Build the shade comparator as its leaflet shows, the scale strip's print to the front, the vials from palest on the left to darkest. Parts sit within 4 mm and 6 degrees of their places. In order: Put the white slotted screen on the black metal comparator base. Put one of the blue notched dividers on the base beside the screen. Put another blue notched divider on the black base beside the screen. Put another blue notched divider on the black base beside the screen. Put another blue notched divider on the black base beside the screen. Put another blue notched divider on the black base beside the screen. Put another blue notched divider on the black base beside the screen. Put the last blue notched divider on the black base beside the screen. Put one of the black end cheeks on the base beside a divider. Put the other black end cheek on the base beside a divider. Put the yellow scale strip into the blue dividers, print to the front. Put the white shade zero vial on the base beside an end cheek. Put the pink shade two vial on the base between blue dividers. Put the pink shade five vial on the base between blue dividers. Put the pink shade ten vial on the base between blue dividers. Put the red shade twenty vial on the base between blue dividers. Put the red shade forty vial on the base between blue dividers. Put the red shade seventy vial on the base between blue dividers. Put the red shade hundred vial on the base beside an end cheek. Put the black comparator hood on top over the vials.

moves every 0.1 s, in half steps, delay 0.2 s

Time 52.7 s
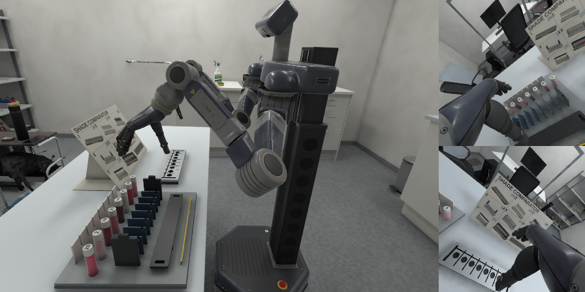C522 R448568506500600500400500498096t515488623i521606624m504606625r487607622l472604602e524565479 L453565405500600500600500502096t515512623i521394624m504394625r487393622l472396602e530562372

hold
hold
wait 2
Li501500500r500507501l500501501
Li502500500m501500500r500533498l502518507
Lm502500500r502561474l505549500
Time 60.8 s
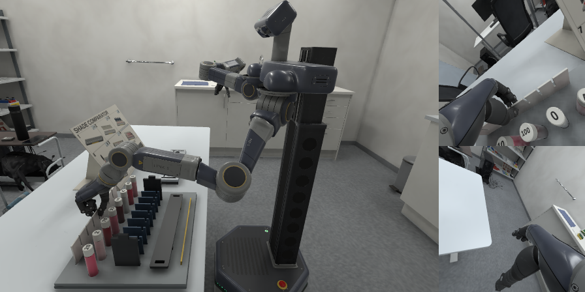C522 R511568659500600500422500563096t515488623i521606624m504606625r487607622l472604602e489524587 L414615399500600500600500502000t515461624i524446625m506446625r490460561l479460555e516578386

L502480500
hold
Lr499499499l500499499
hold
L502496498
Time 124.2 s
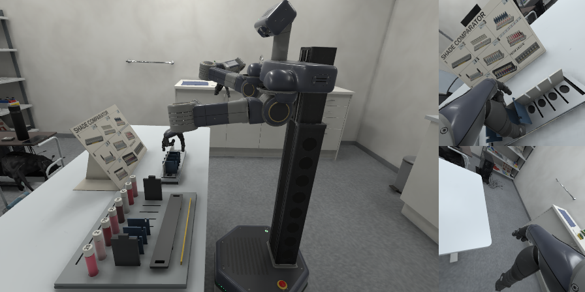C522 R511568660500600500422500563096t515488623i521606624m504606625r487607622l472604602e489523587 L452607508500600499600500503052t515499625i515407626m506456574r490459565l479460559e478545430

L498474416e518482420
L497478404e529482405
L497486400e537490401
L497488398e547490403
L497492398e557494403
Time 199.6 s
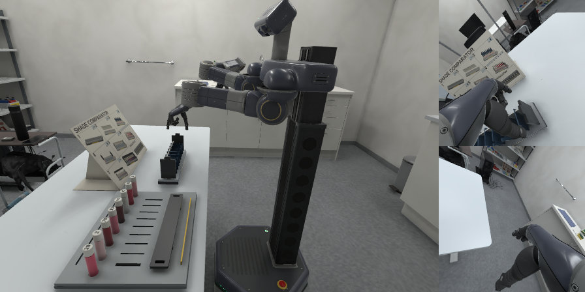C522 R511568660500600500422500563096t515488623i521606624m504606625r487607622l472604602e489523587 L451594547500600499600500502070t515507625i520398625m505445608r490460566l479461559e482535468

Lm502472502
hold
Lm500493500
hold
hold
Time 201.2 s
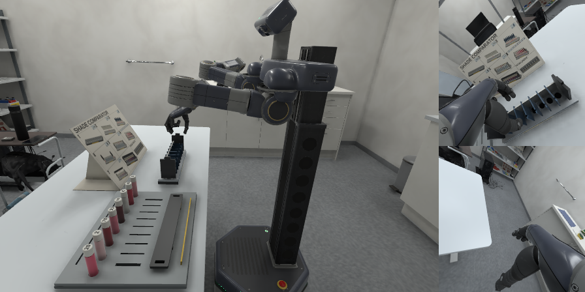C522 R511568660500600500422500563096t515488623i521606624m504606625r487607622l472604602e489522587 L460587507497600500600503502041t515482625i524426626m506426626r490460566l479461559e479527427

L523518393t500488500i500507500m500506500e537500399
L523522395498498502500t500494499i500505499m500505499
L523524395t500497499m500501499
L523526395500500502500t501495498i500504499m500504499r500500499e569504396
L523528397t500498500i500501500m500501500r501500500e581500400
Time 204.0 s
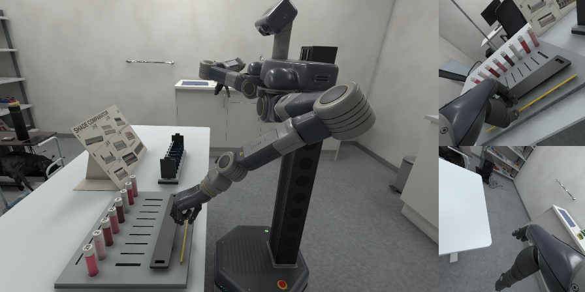C522 R511568659500600500422500563096t515488623i521606624m504606625r487607622l472604602e489522587 L483620397491600500600509503010t515466624i523441626m506440625r490460566l479461560e569524368

hold
L502516500
L502530500
L502530500
L502524498
L502514500
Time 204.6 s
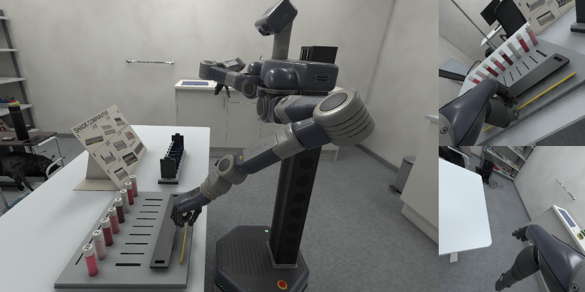C522 R511568659500600500422500563096t515488623i521606624m504606625r487607622l472604602e489522587 L483624397491600500600509502010t515466624i523441626m506440625r490460566l479461560e569530367

hold
hold
Lt500496500i500506500m500505500
hold
Lt500495500i500507499m500505500
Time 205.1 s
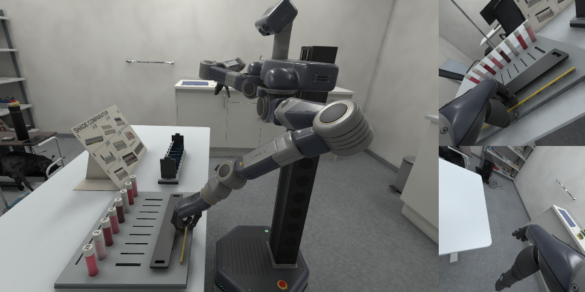C522 R511568659500600500422500563096t515488623i521606624m504606625r487607622l472604602e489522587 L483626397491600500600509503008t515465624i524442626m506441625r490460566l479461560e570532367

Lt500496500i500502499m500505500
Lt500498499i500503499m500501499
Lt501494497i499505498m500502498r500500499l500500499
Lt501490496i498507498m499504497r500500497l501500497
Lt501489497
Lt501490497r500500497l501499497
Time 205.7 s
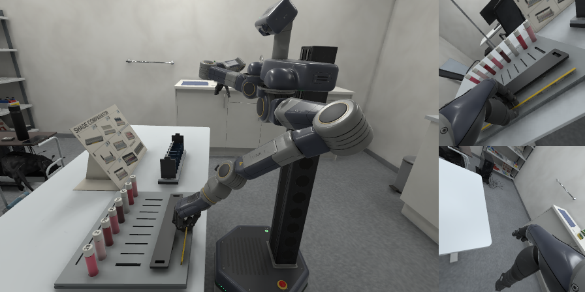C522 R511568659500600500422500563096t515488623i521606624m504606625r487607622l472604602e489522587 L483627397491600500600509503001t515462624i524446626m506446625r490460565l478461559e570532367

Lm500504498r500500497l501499497
L502496498i499507497
L502488500r500500497l500500498
L502480500e494476502
L502472500r500499497l500500498e494468504
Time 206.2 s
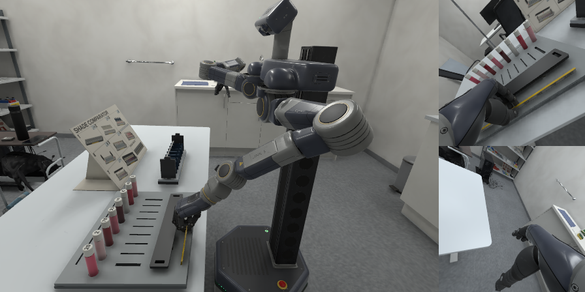C522 R511568659500600500422500563096t515488623i521606624m504606625r487607622l472604602e489522587 L483626397491600500600509503000t515461624i524447626m506446625r490460561l479460555e570531367

L502472502e496466504
L502478500e494472504
L500486500i498506498r500499498l500499499e496484502
Le498494500
hold
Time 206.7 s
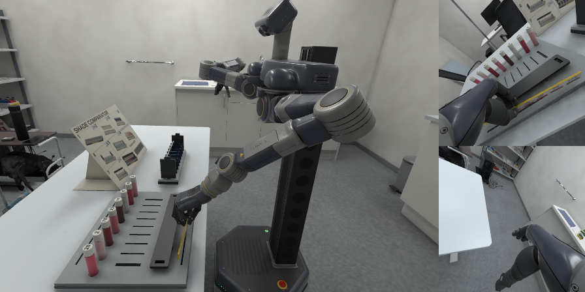C522 R511568659500600500422500563096t515488623i521606624m504606625r487607622l472604602e489522587 L483620397491600500600509503000t515461624i524447625m506446625r490459558l479460552e569523368

Lr499499499l500499499
hold
L502494504
L500482510
L495474528
L491472550500498500500e470494497
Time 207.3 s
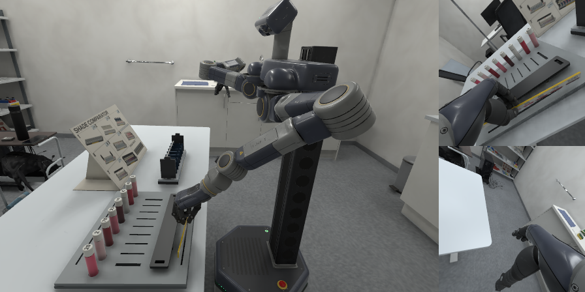C522 R511568659500600500422500563096t515488623i521606624m504606625r487607622l472604602e489523587 L483619398491600500600509503000t515461624i524447626m506446625r490458556l478458551e568522369

L484472572
L480470587
L479470597500498498500e410522490
L479470599e390526497
L479470599498498498500e376530507
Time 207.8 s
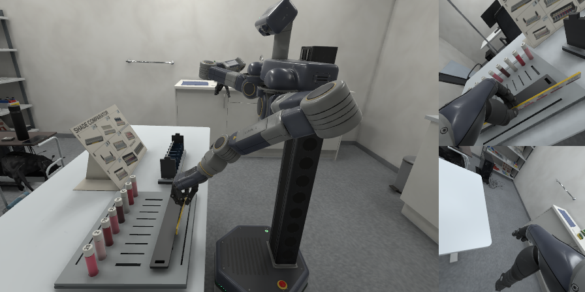C522 R511568659500600500422500563096t515488623i521606624m504606625r487607622l472604602e489522587 L478611416492600500600508504000t514461624i524447626m506446625r490458556l478458551e553524366

L479470599e363524522
L479470601e359516538
L479470599500498498500e362518556
L477470599e370514571
L479472601e380510587
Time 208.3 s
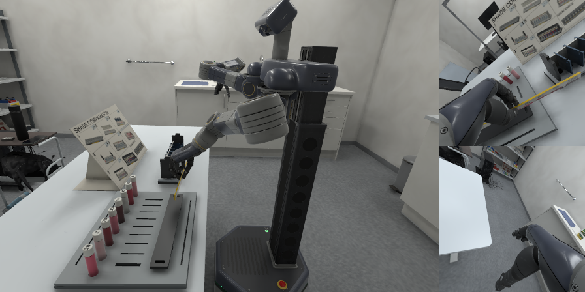C522 R511568659500600500422500563096t515488623i521606624m504606625r487607622l472604602e489522587 L472602444493600499600507505000t514461624i524447626m506446625r490458556l478458551e517531374

L479474601500498498500e393504595
L479474601e407500606
L479476601e423502608
L479480601500500500500e437502606
L479486601500498498500e449502609
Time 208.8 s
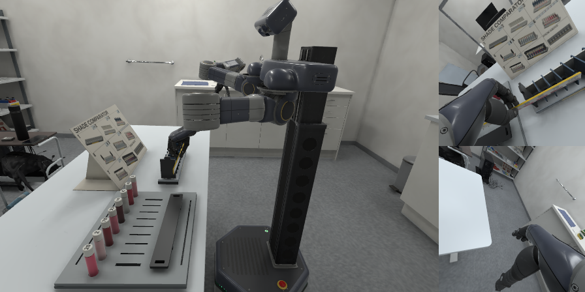C522 R511568660500600500422500563096t515488623i521606624m504606625r487607622l472604602e489522587 L465595472495600498600505507000t514461624i524447626m506446625r490458556l478458551e488532400

L479488599
L482496590500500500500t503490496r500499500
L484506574500498500500
L491512554e490508562
L495516532
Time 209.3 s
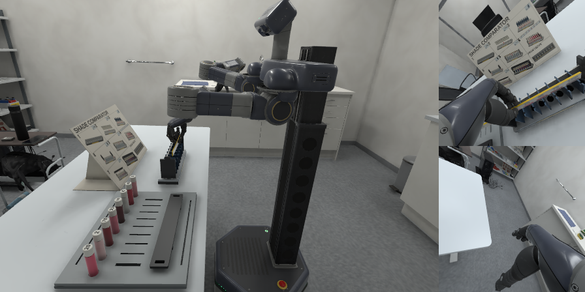C522 R511568660500600500422500563096t515488623i521606624m504606625r487607622l472604602e489523587 L459593499497600497600503509000t515461624i524447626m506446625r490457556l478458551e478534427

L498512514
hold
hold
hold
hold
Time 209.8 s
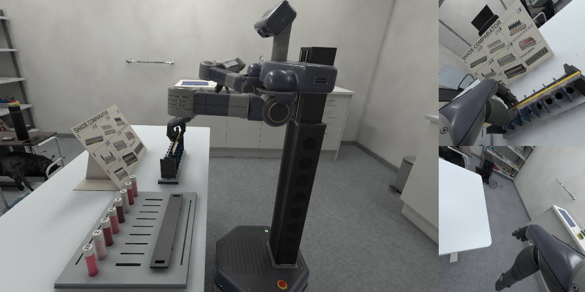C522 R511568660500600500422500563096t515488623i521606624m504606625r487607622l472604602e489523587 L457596506497600498600503509000t515461623i524447626m506446625r490457556l478458551e477535432

hold
hold
hold
L502498496
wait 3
L504500498500500502500
L506502496500502510500
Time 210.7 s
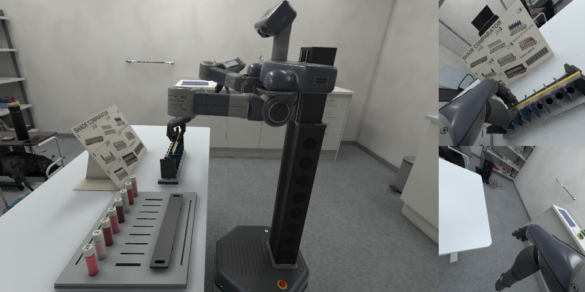C522 R511568660500600500422500563096t515488623i521606624m504606625r487607622l472604602e489523587 L457596506497600498600503509000t515461623i524447626m506446625r490457556l478458551e477535432

L508506496502502510500
L506508498502502504500
L502508498
L502506498
L502506500t501490497
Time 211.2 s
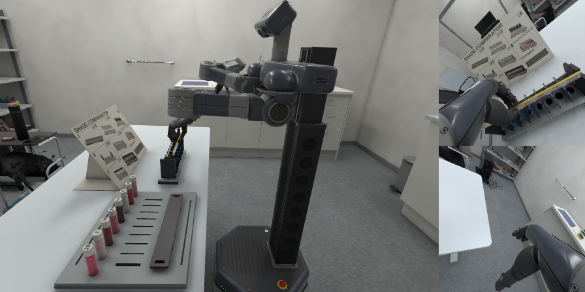C522 R511568660500600500422500563096t515488623i521606624m504606625r487607622l472604602e489523587 L458598506492600498599508508000t515461623i524447626m506446625r490457556l478458551e477536432

L502506502
L502504502
L502504500
L502504500
L502504500
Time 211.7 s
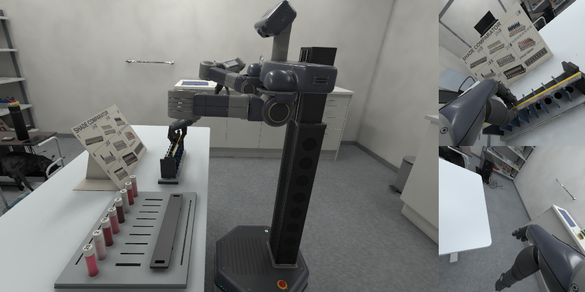C522 R511568660500600500422500563096t515488623i521606624m504606625r487607622l472604602e489523587 L458599506492600498599508508000t515461624i524447626m506446625r490457556l478458551e477537433

L502504498
L502508498
L502510498
L502510496
L502510496
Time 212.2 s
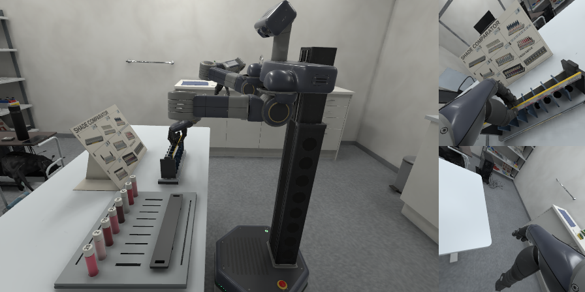C522 R511568660500600500422500563096t515488623i521606624m504606625r487607622l472604602e489523587 L458602506492600498599508508000t514461624i524447626m506446625r490457556l478458551e477539433

L502510496
L502508498
L502506498e498498504
L502504498
L502502498
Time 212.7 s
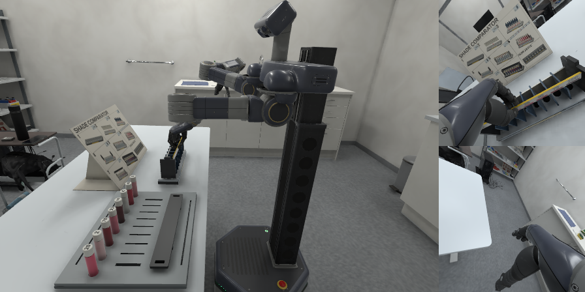C522 R511568660500600500422500563096t515488623i521606624m504606625r487607622l472604602e489523587 L458604506492600498599508508000t514461624i524447626m506446625r490457556l478458551e477540433

L502504498
L502504498
L502504498
L502504498
L502506498
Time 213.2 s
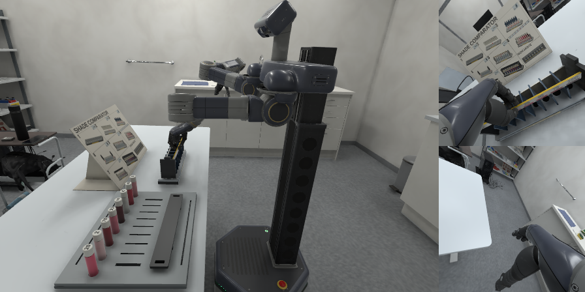C522 R511568660500600500422500563096t515488623i521606624m504606625r487607622l472604602e489523587 L458606506492600498599508508000t514461624i524447626m506446625r490457556l478458551e477540433

L502506498502500502500
L502506498504500500500
L502506496506500500500
L502508496506500500500
L502510496504500500500
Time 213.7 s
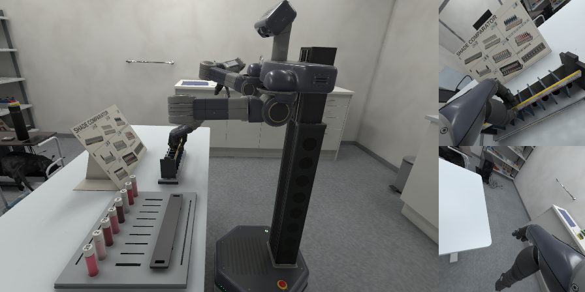C522 R511568660500600500422500563096t515488623i521606624m504606625r487607622l472604602e489523587 L458608506491600501599509508000t515461624i524447626m506446625r490457556l478458551e477542432

L502508498
hold
hold
Lt502492498m500504499
Lt501497499i499503499m500501499
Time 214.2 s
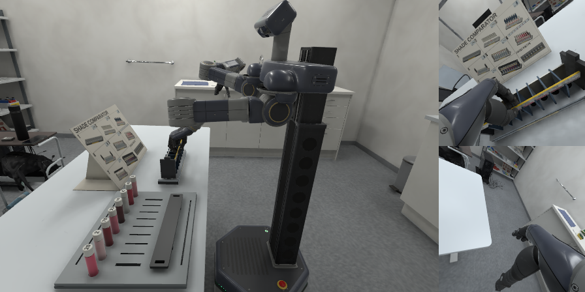C522 R511568660500600500422500563096t515488623i521606624m504606625r487607622l472604602e489523587 L458610506491600503599508508000t515461624i524447626m506446625r490457556l478458551e477543431

Lt500501500i500499500m500499500
Lt500502500i500498500m500498500
Lt500503500i500497500m500497500
Lt500504500i500496500m500496500
Lt500507500i500490500m500493500r500502504l500501503
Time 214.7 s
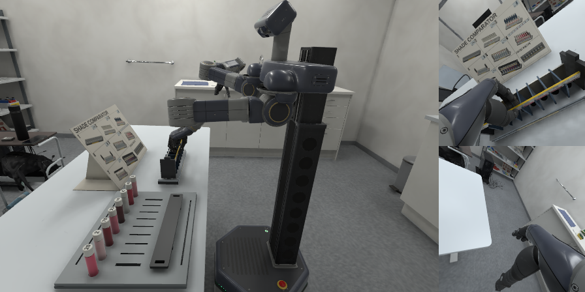C522 R511568660500600500422500563096t515488623i521606624m504606625r487607622l472604602e489523587 L458609506491600503599508508004t515464624i524445626m506444625r490457556l478458551e477543431

Lt500505500m500494500r500501504
Li500494500r500502507l501502506
Lm500498500l500501503
Lt501501500r500500503l500500503
Lr500500502l500500502
